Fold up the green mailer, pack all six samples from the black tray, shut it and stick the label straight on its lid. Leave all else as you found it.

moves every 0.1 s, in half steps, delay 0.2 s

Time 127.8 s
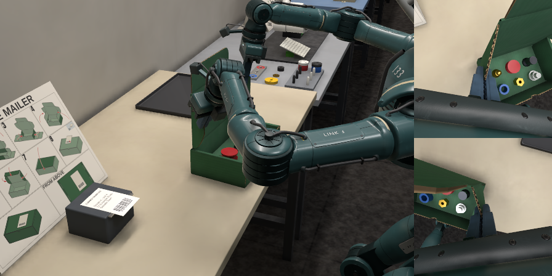C527 R525644609485599500499500600002e604604631 L493646546468583546581499558002e524614447

R499504473501564506500e491490491 L524506519503436505500
R504508473502556512500 L522510515507446510500
R519518476509536529500 L527522504516466525500
R537530476518516545500 L533532489525484541500e503530489
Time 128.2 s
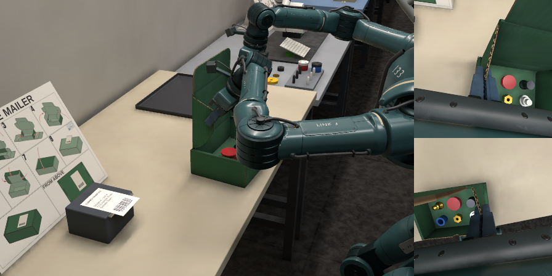C527 R525644603482598510544499590002e602603629 L498646550447580527546501589002e522613459

R547540477524504553500 L537542480528498551500
R544548481527498554500 L531546481529502553500
R539554484529494553500 L524550482527504554500
R534552486526494547500 L521548484522506549500e513556491
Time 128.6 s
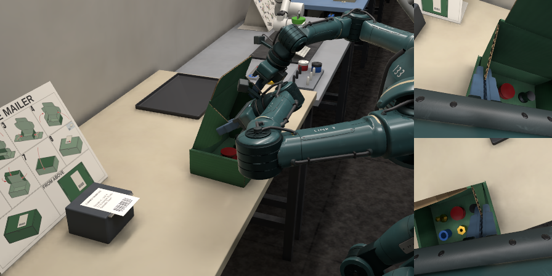C527 R532650598452583528554502584002e610606635 L504653548422552534538497592002e522619459

R522534490513494529500 L513530491513504529500e509534495
L505510497e504512498
R502504499497498499500
L500502500499500498500
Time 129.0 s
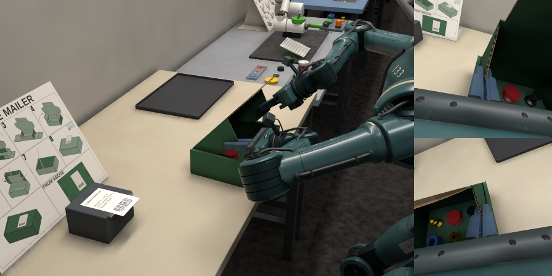C527 R538658596430561538549503587002e616615638 L508661545412522542542497591002e525631457

hold
hold
R500500500500500500500
hold
hold
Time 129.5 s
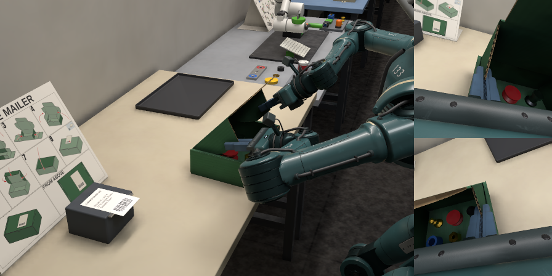C527 R538658596430561538549502587002e616615638 L508661545412522541542497591002e525631457

hold
R500500500500500500500
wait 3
R500500500500500500516
hold
hold
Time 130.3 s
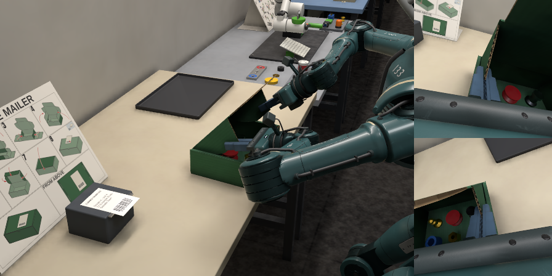C527 R538658596430561539549502587002e616615638 L508661545412522541542497591002e525631457

hold
hold
R517488498496498500500
R545470491496498500506
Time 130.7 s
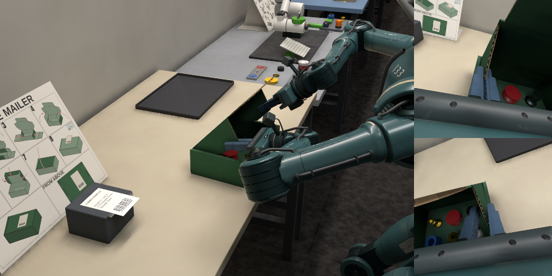C527 R538658596430561539549501587018e615615638 L508661545412522541542497591002e525631457

R561446508499498498500
R560430536502494492506
R541432546507484483500e581448527
R517444532508472473505e557448512
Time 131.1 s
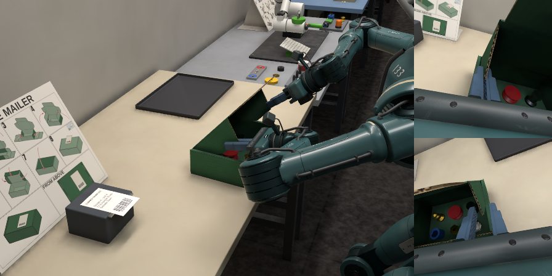C527 R545652596430562536548503588024e621612641 L508661545412522541542497591002e525631457

R498454513510464465500e527452504
R488458504510460460506
R485458501512458459500
R484458500512458459505
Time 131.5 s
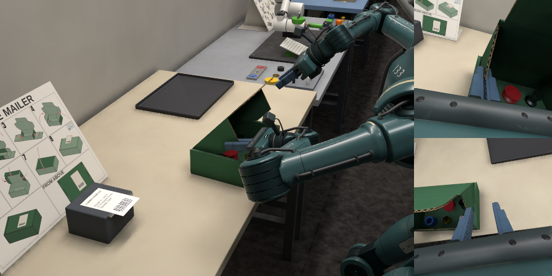C527 R551640602437572528531491595035e634602645 L508661545412522541542497591002e525631457

R484462495512458459500
R483464493512456459506
R482468487510456460500
R475470479510454463506
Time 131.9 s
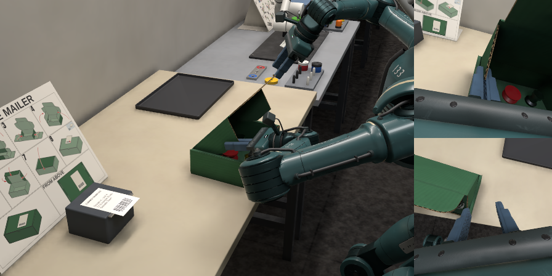C527 R547631602454587517497479598046e628594642 L508661545412522541542497591002e525631457

R464476463508450468500
R452484442504448473505
R447492427500446475500e416484437
R444498421499446478506e415488428
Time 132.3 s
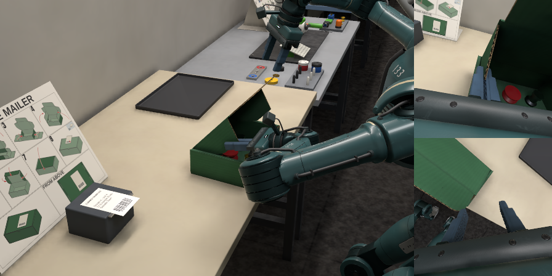C527 R541624596477597510454480586062e611588631 L508661545412522541542497591002e525631457

R444500421499446478500e418496419
R445502420499446478500e421498409
R454516436498456483500
R469536460499472489500
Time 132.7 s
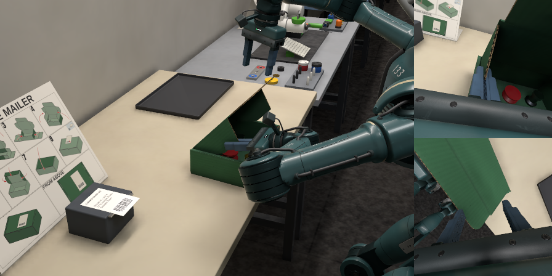C527 R529623579493600502421493561069e593586614 L508661545412522541542497591002e525631457

R484538484500486496500
R494520494
hold
hold
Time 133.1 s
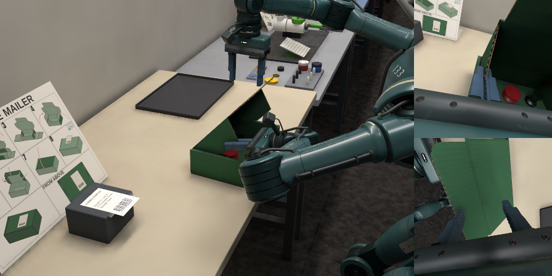C527 R524629572501600500411500546069e588589607 L508661545412522541542497591002e525631457

hold
hold
R511512494
R521526489
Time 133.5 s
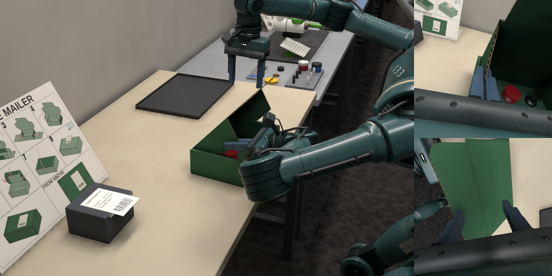C527 R524629571500600500411500545069e588589608 L508661545412522541542497591002e525631457

R523538488
R519544490 L500500500501500497500
R512546493
R505548497
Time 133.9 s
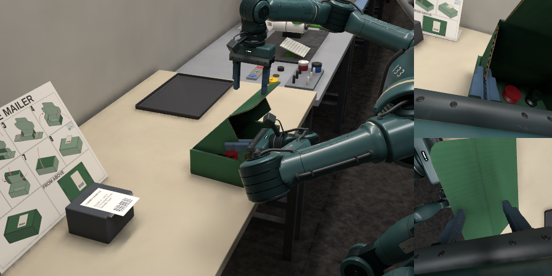C527 R528635569500600500411500546069e589592611 L509661545412521542542497591002e525631457

R498546501
R493544504
R488538507502500504500
R482532510504500507500
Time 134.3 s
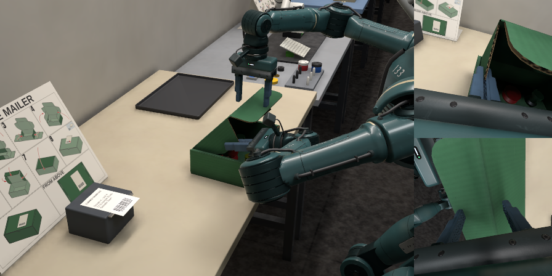C527 R528643569500600500411500545069e589596612 L508661545412522541542497591002e525631457

R481528510504500507500
R479524511504502507497
R481516510503502510500
R482512510503500510488
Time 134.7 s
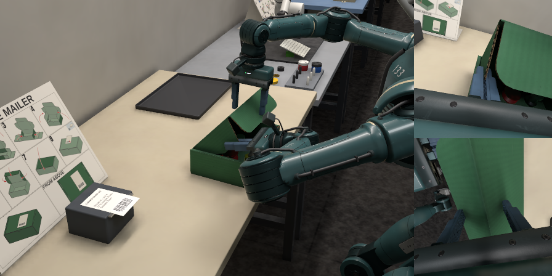C527 R526649570497600502411497545069e589599613 L508661545412522541542497591002e525631457

R488510507506500511500
R493510504505500509500
R496510502
L500500500
